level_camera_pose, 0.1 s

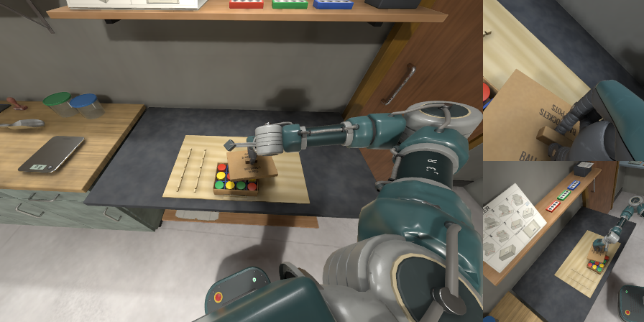R 37 491 394, -3 100 -2, -12 1 99, 3, tips 15 32 124, 17 55 126, 6 45 63, -11 42 56, -22 42 51. Base. Head -21 52. Camera 609, 0 79 61, 100 0 0
R509623348497600498488501599003t500500500i500500500m500500500r500500500l500500500 B500500500 E500500

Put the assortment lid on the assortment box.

R503624345497600499501501600000t501508498i501491497
